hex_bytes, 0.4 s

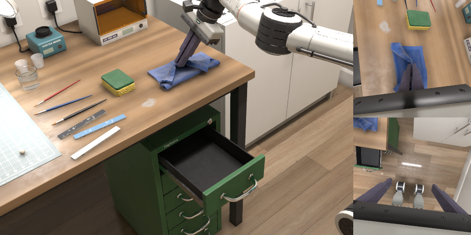R 406 460 1142, 0 100 0, 79 0 61, 128. L -37 674 1124, -49 87 6, -53 -36 77, 4. Camera 1478, -4 62 78, 100 7 0

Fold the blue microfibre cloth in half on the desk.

80080080080080080000077E8928497D07C2897FFF
